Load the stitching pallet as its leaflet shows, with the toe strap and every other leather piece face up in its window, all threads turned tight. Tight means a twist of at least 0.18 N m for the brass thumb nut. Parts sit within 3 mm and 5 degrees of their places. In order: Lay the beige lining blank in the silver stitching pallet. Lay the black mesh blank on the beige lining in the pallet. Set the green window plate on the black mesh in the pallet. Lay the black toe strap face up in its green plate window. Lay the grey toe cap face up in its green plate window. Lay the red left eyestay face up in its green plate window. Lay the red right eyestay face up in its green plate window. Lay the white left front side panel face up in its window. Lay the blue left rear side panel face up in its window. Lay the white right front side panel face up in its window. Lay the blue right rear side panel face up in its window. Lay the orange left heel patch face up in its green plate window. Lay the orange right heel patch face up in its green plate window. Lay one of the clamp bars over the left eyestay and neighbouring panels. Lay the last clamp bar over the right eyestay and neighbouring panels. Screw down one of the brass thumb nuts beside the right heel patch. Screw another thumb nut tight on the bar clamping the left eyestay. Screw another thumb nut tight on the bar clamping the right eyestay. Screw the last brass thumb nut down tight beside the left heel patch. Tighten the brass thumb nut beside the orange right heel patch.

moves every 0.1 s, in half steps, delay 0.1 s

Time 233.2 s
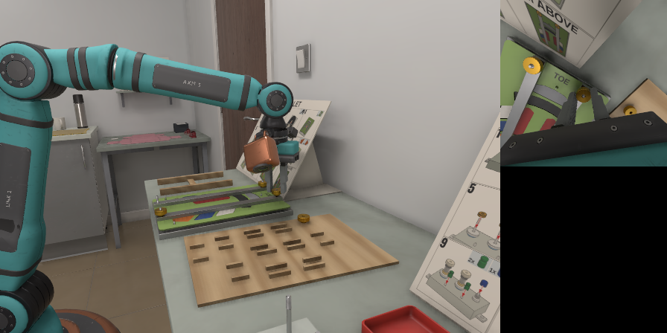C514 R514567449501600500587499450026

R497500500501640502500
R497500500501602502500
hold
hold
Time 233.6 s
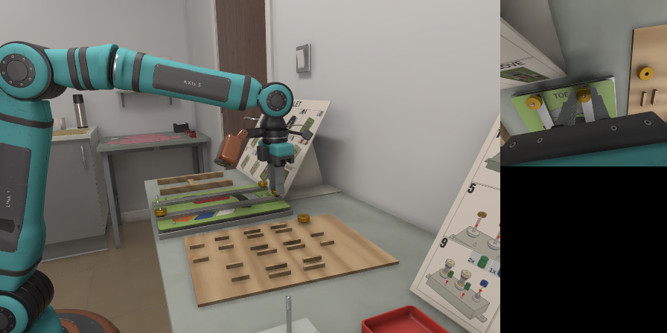C514 R514567449501600500534500406026

hold
hold
hold
R497500500500454500510
R497500500500408500506
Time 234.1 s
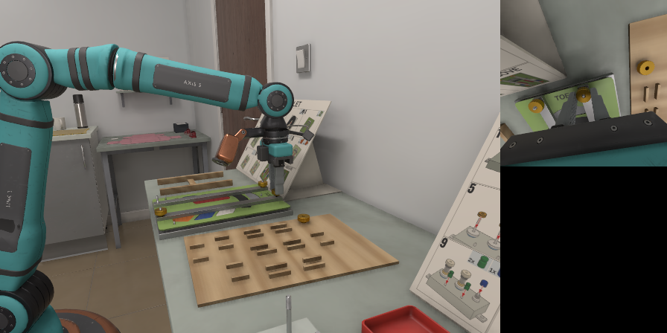C514 R514567449500600501529500404026

R497498500500372500500
R497496503499360498500
R497496503499356498500
R498496501499354498500
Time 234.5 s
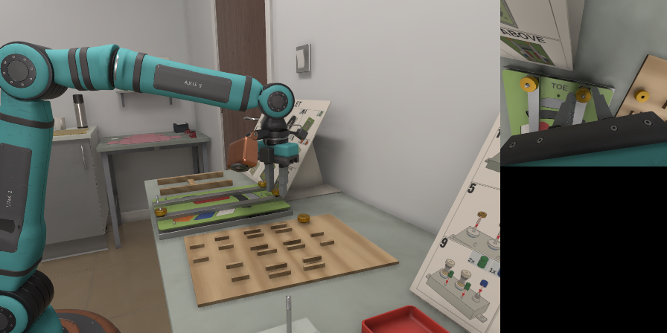C514 R514568449500600501577501437032

R497496500499354498500
R497496500500354500500
R497496500500354500500
R497496500500354500500
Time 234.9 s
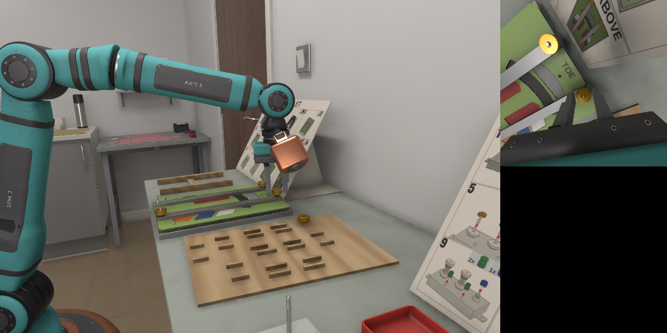C514 R514568449499600500599501514032

R497496500502354499500
R497496500502356499500
R497496500502356499500
R497496500502362499500
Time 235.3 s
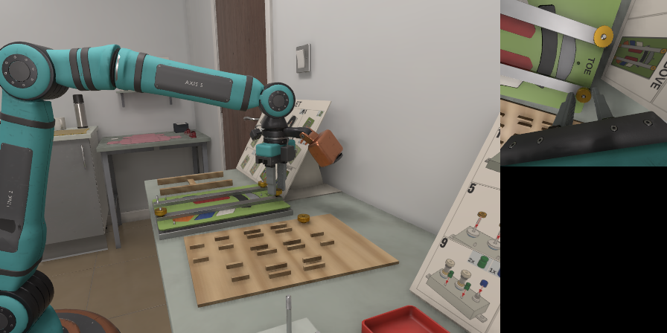C514 R514568449499600500556501583032

R497496500502400499500
hold
hold
R498498501500494500500
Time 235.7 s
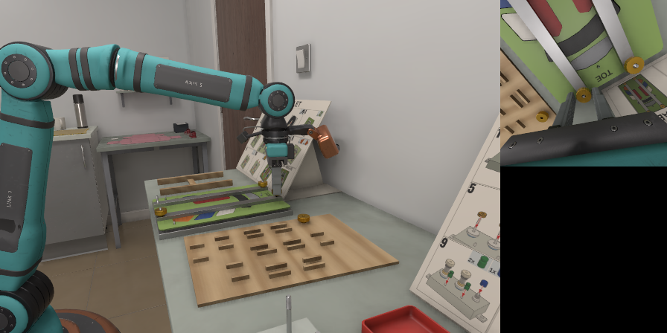C514 R514567449499600500497500600032

hold
hold
hold
R497496500500546500489
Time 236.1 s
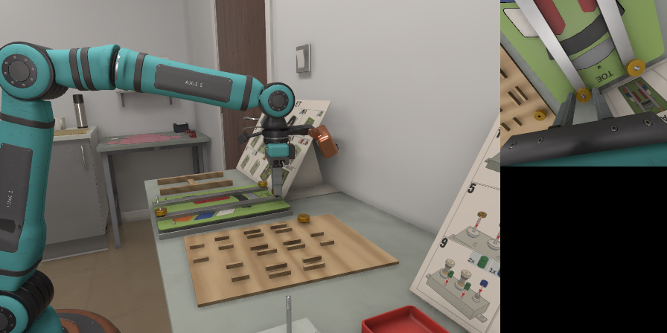C514 R514568449499600500495500600032

R497496500500594500500
R497496500499630498500
R496496501499642498500
R496496501499644498500
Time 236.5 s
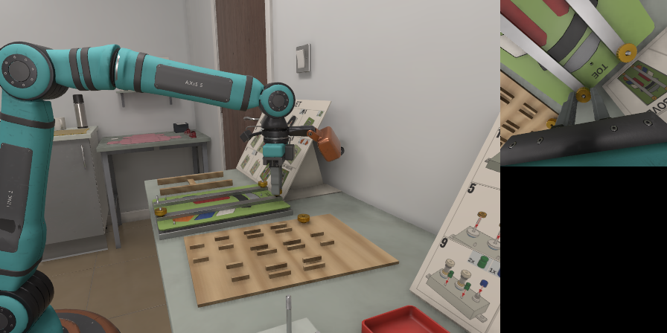C514 R514568449499600500534500594026

R497496500500646500500
R497496500500646500500
R497496500500646500500
R497496500498646501500
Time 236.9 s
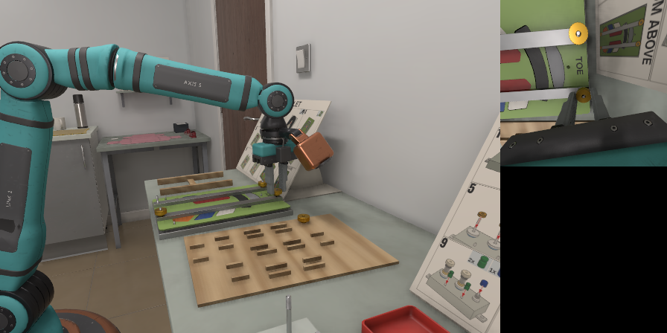C514 R514568449500600501592500539026

R497496500498646501500
R497496500500646503500
R497496500501646502500
R497496500501646502500
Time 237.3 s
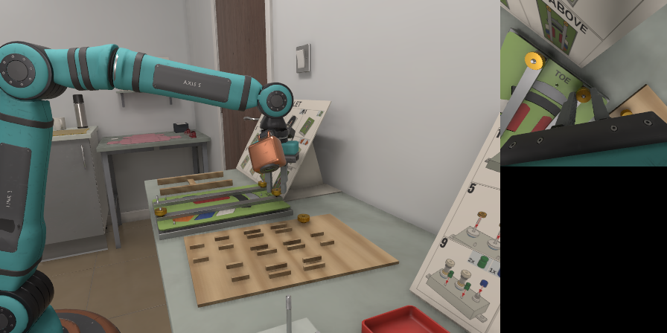C514 R514568449501600500591499458026

R497496500500638500500
R497496500500600500500
hold
hold
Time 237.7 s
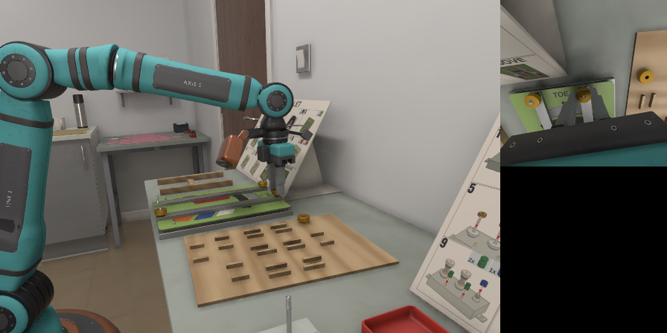C514 R514568449501600500537499407026

hold
hold
hold
R497496500500454500510
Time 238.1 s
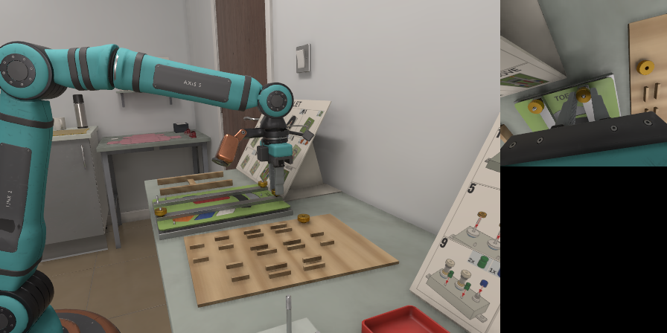C514 R514568449501600500529500404026

R497496500500408500506
R496496501500372500500
R497498503500360500500
R497496503500356500500
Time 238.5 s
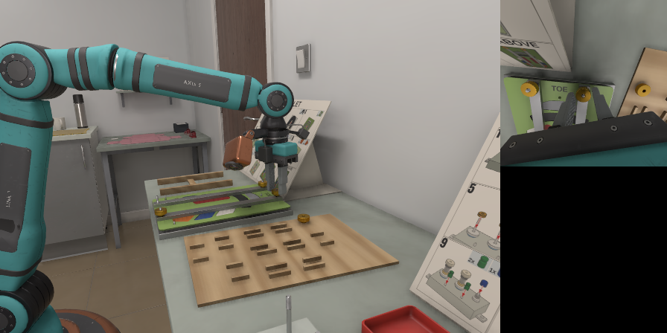C514 R514568449500600500570500429032

R497496500500354500500
R497496500500354500500
R497498500499354498500
R497498500499354498500
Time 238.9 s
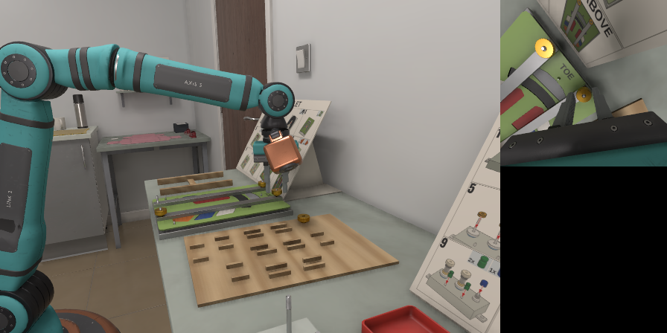C514 R514567449499600501600501504032

R497496500500354497500
R497496500502356499500
R497496500502356499500
R497498500500354500500
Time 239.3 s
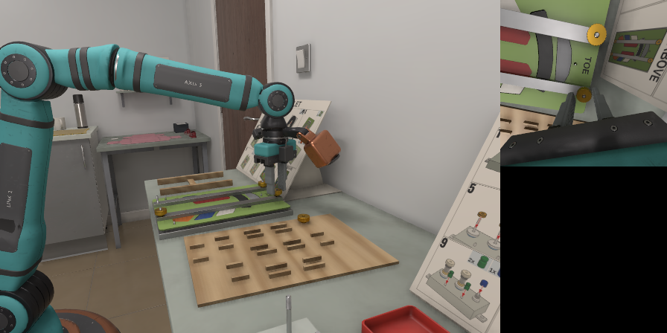C514 R514567449499600500565500576032

R498498501500362500500
R498496501500400500500
hold
R497496500502480499500
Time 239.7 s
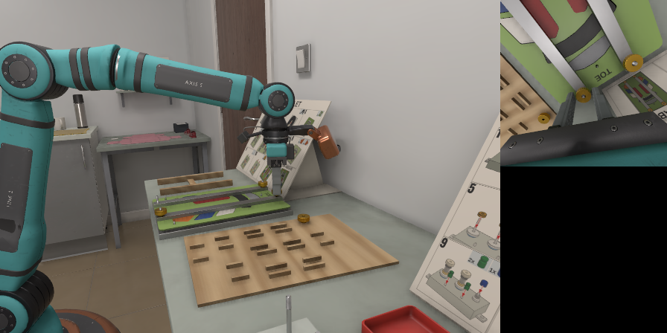C514 R514568449499600499500501600032

hold
hold
hold
R497498500500546500489
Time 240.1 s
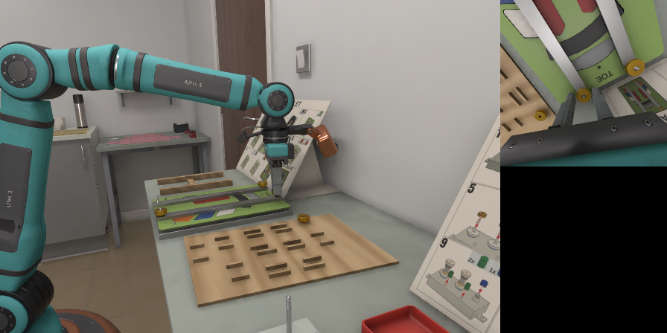C514 R514567449500600500496500600032

R497498500500592500500
R497498500500628500500
R497498500500640500500
R497498500500644500500
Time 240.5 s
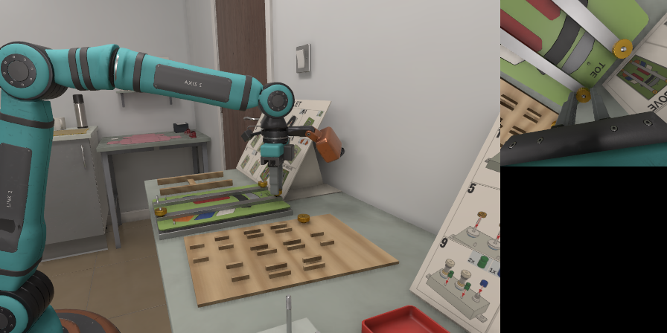C514 R514568449500600501543500590026

R497498500498646501500
R497498500498646501500
R497498500498646501500
R497498500498646501500
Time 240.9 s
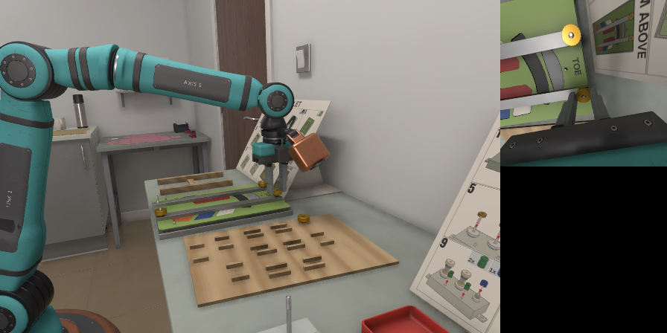C514 R514568449500600501596500529026

R497498500498646501500
R497498500498646501500
R497498500498644501500
R497498500501644502500
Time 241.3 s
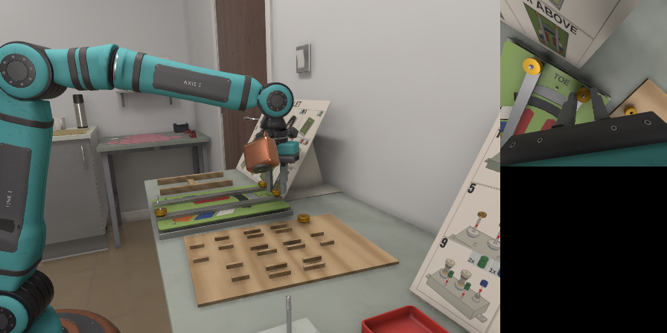C514 R514568449501600500586499449026

R497498500501638502500
R497498500501600502500
R497498500500556500500
hold
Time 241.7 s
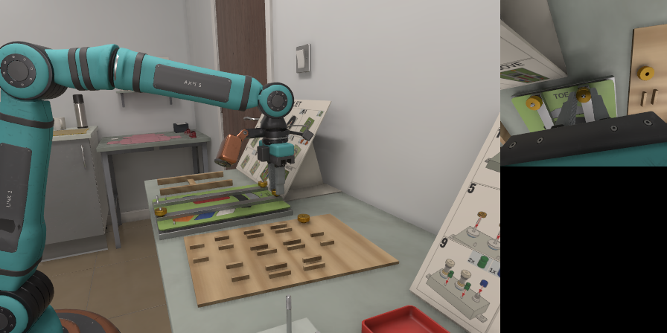C514 R514568449500600500533500406026

hold
hold
hold
R497498500500454500510
R497498500500408500506
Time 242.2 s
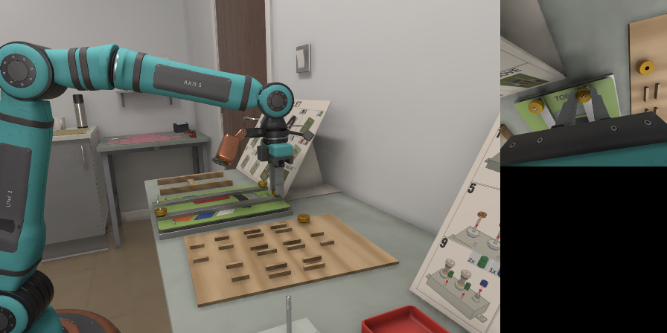C514 R514568449500600500529500404026

R497498500500372500500
R497496500500358500500
R497496500500356500500
R497496500499354498500
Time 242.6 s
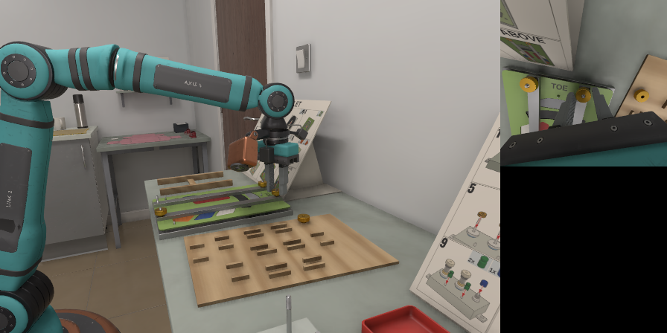C514 R514568449500600501577501437032

R496496501499354498500
R496496501499354498500
R497496503500354500500
R498498501502354499500
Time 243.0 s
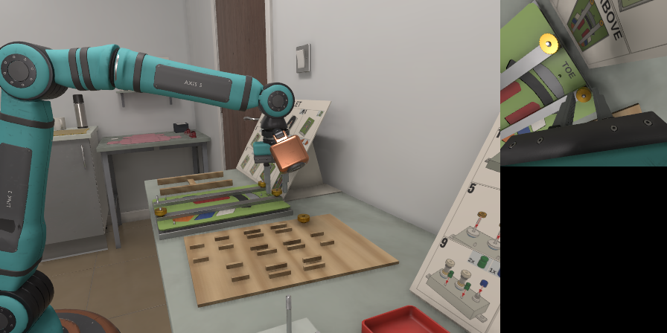C514 R514568449499600500599501514032

R498498501502354499500
R497496500502356499500
R497496500502356499500
R497496500500362500500
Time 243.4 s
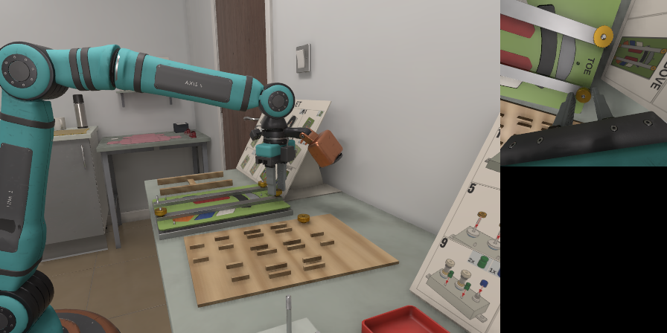C514 R514568449499600500556500583032

R497496500500400500500
hold
R497498500502480499500
hold
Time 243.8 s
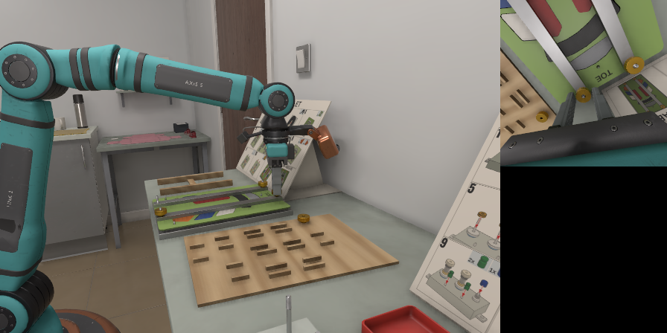C514 R514568449499600499498501600032

hold
hold
hold
R497496500500546500489
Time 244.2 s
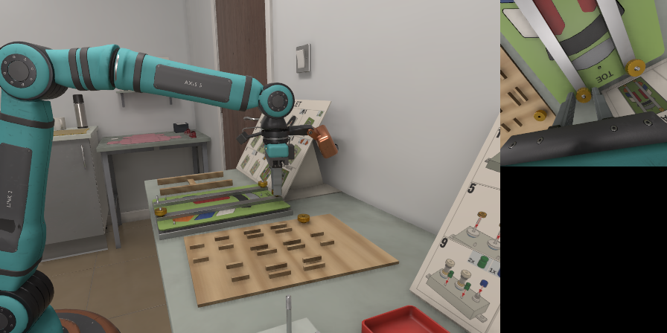C514 R514568449500600500495500600032

R497496500500592500500
R497496500500628500500
R497496500500640500500
R497496500500644500500
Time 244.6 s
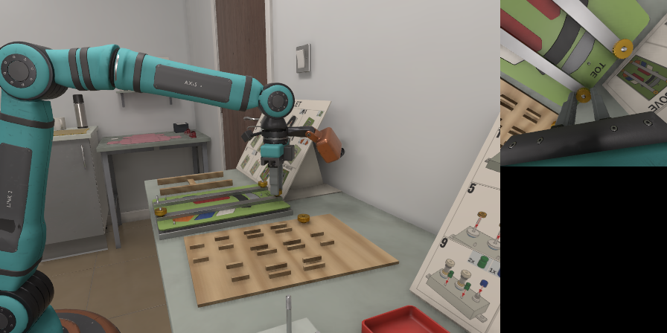C514 R514568449500600501543500590026

R497496500498646501500
R497496500498646501500
R497496500498646501500
R497496500498646501500
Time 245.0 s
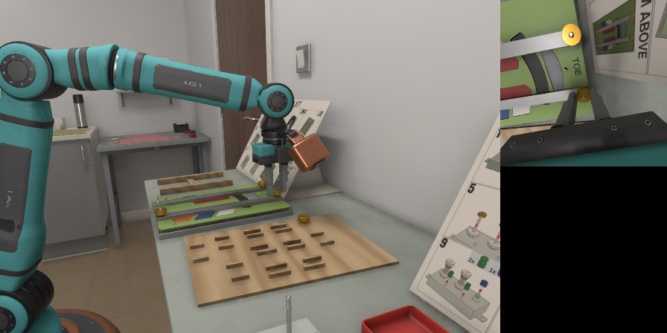C514 R514568449500600501596499530026

R497496500498646501500
R497496500498646501500
R497496500500646503500
R497496500501646502500
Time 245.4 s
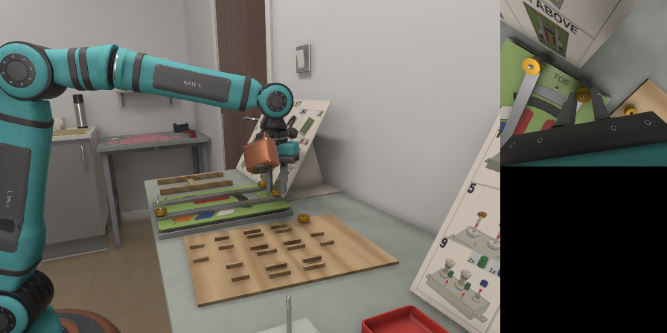C514 R514568449501600500586499449026

R497496500501638502500
R497496500501600502500
hold
hold
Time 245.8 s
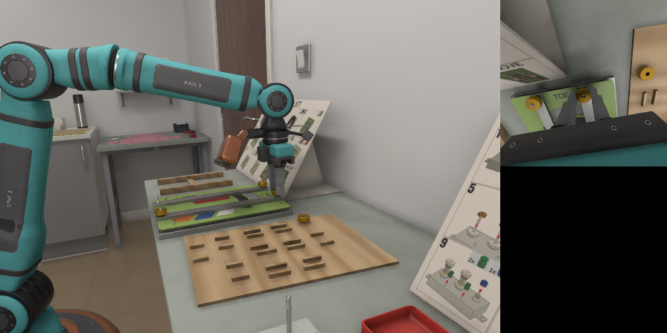C514 R514568449500600500533500406026

R497496500500506500500
hold
hold
hold
R497496500500454500510
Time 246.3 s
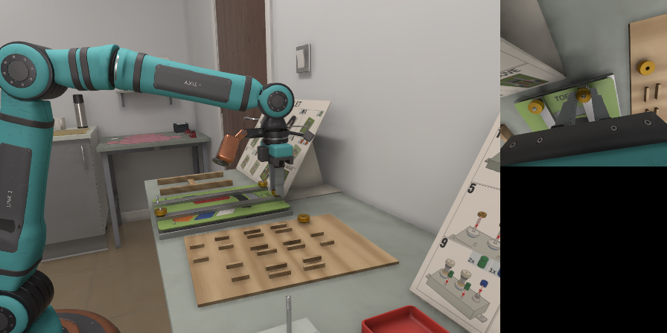C514 R514568449500600500529500404026

R497496500500408500506
R497496500500372500500
R498496501500358500500
R498496501499356498500
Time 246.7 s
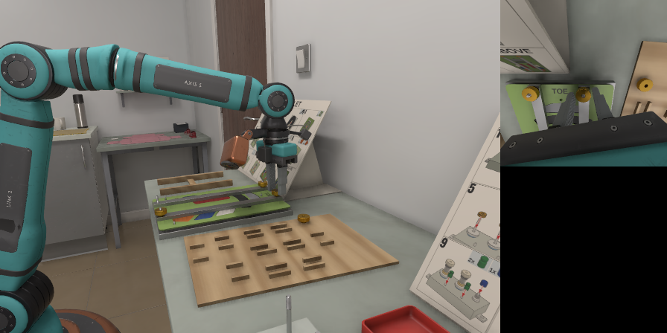C514 R514568449500600501563501422032

R497496500499354498500
R497496500500354497500
R497498500502354499500
R497498500500354500500
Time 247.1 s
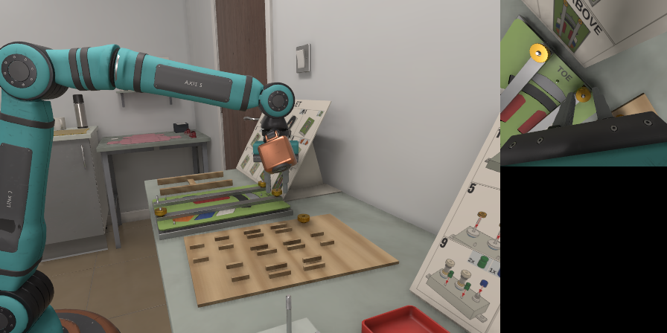C514 R514568449500600500600500493032

R497498500500354500500
R496496501499354498500
R496496501502356499500
R497496500502356499500
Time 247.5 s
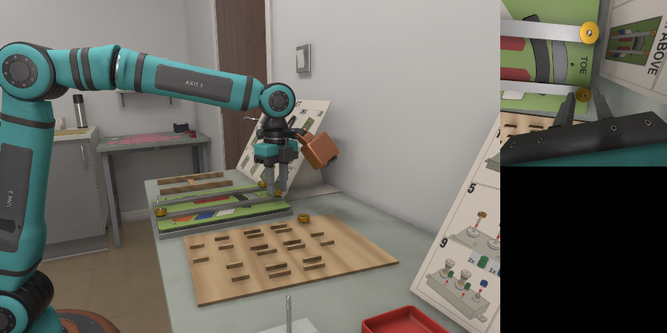C514 R514568449499600500572501569032

R497498500502362499500
R497498500502400499500
hold
R498496501500480500500
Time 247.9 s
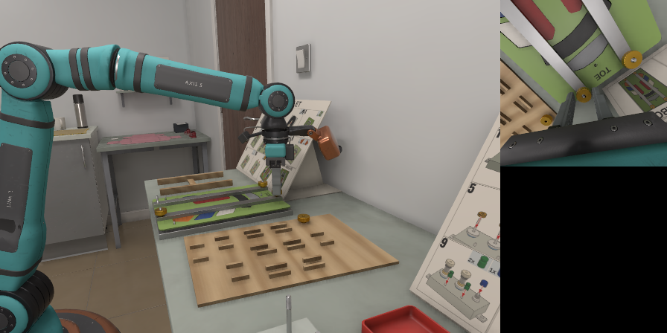C514 R514568449499600500504500600032

hold
hold
hold
R497496500502546499489
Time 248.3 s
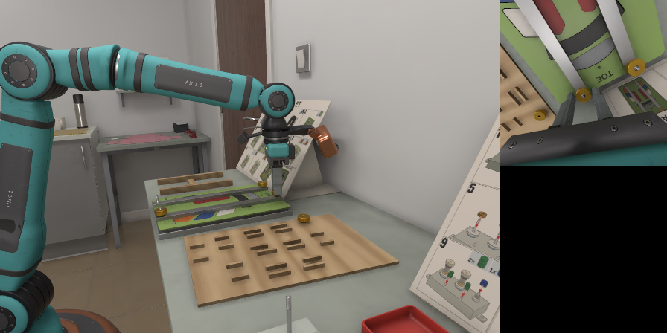C514 R514568449499600500495500600032

R497496500502592499500
R497496500500628500500
R497496500500642500500
R497496500500644500500
